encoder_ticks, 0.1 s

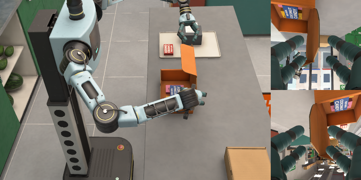R joints 59 58 -57 85 116 -67 -148, 554 -209 1069, 17 74 -65, -96 28 6, 34, tips 19 -25 131, 19 25 131, -19 25 131, -19 -25 131. L joints 78 58 -84 78 134 -64 -164, 563 209 1076, 13 -77 -62, 98 18 -1, 34, tips 19 25 131, 19 -25 131, -19 -25 131, -19 25 131. Torso joints 785. Base. Camera 419 -1233 2070, -8 72 -68, 100 6 -5
2717,2709,1399,3012,3368,1280,361,34,19,-25,131,19,25,131,-19,25,131,-19,-25,131,2940,2709,1095,2930,3578,1316,179,34,19,25,131,19,-25,131,-19,-25,131,-19,25,131,785,0,0,2048

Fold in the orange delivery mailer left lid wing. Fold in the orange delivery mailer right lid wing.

2733,2652,1414,2913,3395,1214,247,34,19,-25,131,19,25,131,-19,25,131,-19,-25,131,2940,2707,1095,2928,3578,1314,180,34,19,25,131,19,-25,131,-19,-25,131,-19,25,131,785,0,0,2048
